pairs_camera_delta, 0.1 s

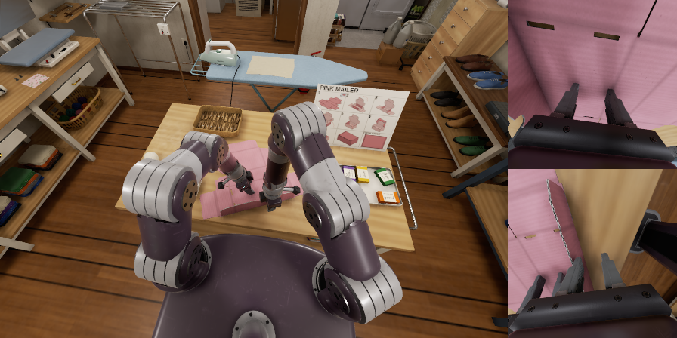R 66 148 836, -1 52 85, 23 83 -50, 35. L -18 84 933, 34 44 83, -22 -82 53, 50. Base. Camera 849, 0 -54 -84

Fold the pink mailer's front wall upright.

R: position x=-1 y=-19 z=+11 rotation rx=+0.8 ry=-0.3 rz=+0.1 grip=+7 | L: position x=+1 y=+8 z=+6 rotation rx=-0.4 ry=+0.3 rz=+0.4 grip=+1 | base forward=+0 left=+0 turn_left=+0.0
